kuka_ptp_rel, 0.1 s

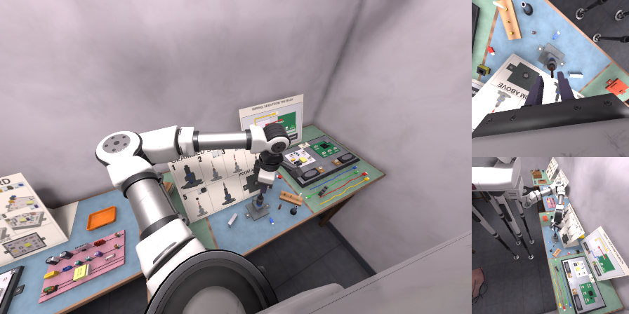R joints -28 98 85 130 81 88 -158, 529 -222 195, 1 0 -100, -83 56 -1, 28. Torso joints 668. Base. Camera 247 -24 681, 67 -21 -71, -30 -95 0

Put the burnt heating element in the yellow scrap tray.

PTP_REL {A1 -0.08, A2 -0.51, A3 1.24, A4 0.16, A5 1.21, A6 -0.63, A7 0.01}
